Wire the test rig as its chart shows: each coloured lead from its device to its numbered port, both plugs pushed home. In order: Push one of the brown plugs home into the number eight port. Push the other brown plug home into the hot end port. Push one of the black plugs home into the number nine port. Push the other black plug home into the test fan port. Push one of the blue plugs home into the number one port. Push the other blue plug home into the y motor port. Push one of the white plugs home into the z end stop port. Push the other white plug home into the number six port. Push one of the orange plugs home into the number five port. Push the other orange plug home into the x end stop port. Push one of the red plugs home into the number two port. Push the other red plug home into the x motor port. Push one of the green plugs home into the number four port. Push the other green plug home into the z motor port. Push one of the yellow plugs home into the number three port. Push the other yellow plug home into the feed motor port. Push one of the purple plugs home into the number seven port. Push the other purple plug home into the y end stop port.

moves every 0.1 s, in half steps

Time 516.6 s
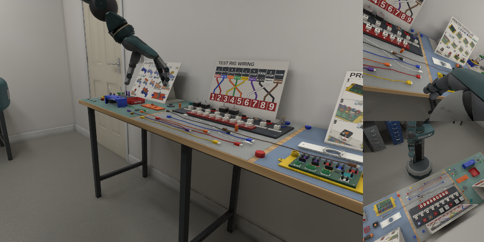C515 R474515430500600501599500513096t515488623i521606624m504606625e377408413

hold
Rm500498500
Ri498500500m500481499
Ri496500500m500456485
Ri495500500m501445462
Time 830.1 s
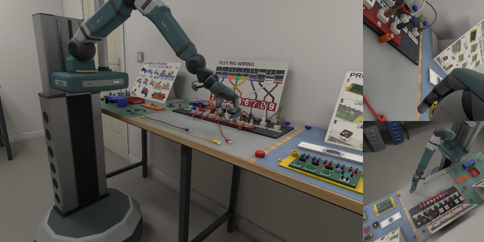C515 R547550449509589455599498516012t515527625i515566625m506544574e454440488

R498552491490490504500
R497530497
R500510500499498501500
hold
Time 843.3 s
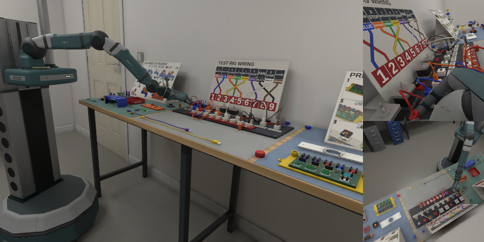C515 R515559573561555558571496429002t517536624i517560626m507545563e394477559

hold
R500514503
R496516498
R493518495
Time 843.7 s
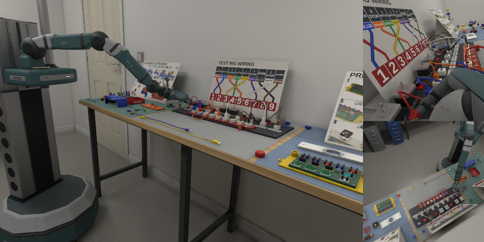C515 R515559573561554558571496429002t517536624i517560626m507545563e394478559

R493518498500500503500
hold
R503518506
R505518509
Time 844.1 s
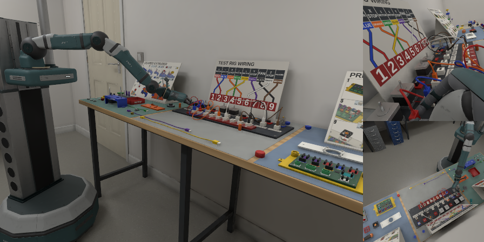C515 R515560573561554558571496429002t517536624i517560626m507545563e394478559

R504518507
R498516504
hold
R497518503
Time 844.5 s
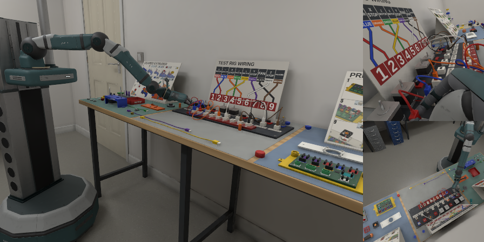C515 R515560573561554558571496429002t517536624i517560626m507545563e394479559

hold
R499516501
R500510503
R501504501
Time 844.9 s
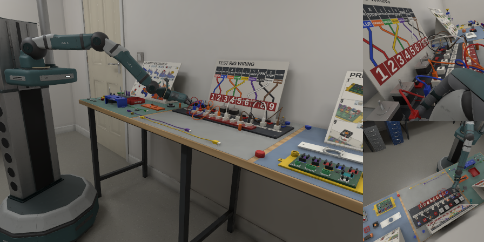C515 R515560573561555558571496429002t517536624i517560626m507545563e394479559

R503502503
hold
hold
hold
